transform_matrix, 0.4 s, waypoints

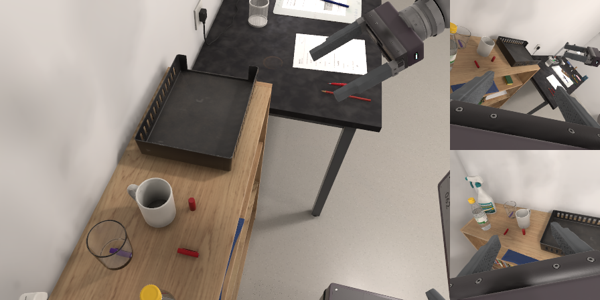R 433 -207 337, 77 41 -48, 51 -86 8, 92. L 326 209 332, 52 -77 -37, -67 -63 38, 110. Camera 486 336 790, 15 -58 -80, -97 -24 -1
right matrix: 0.375 0.511 0.773 0.433 0.310 -0.855 0.415 -0.207 0.874 0.084 -0.479 0.337; gripper: 0.092
left matrix: 0.528 -0.671 0.521 0.326 -0.045 -0.634 -0.772 0.209 0.848 0.384 -0.365 0.332; gripper: 0.110

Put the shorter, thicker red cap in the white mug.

right matrix: 0.499 0.525 0.689 0.500 0.371 -0.848 0.378 -0.164 0.783 0.067 -0.618 0.277; gripper: 0.071
left matrix: 0.528 -0.671 0.520 0.327 -0.045 -0.634 -0.772 0.209 0.848 0.384 -0.365 0.332
